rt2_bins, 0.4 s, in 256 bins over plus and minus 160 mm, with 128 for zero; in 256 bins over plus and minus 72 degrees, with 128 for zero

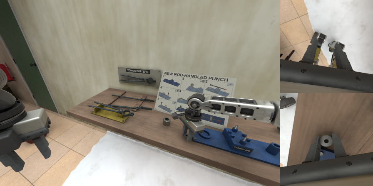R 369 -390 839, -1 0 -100, 99 -13 -1, 27. L 358 170 1002, 0 0 -100, 26 -97 0, 40. Base. Camera 126 -33 1254, 85 -32 -42, -35 -94 0

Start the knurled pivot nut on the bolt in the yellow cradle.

0 128 128 177 128 128 128 254 128 128 128 128 128 128 163 128 128 128
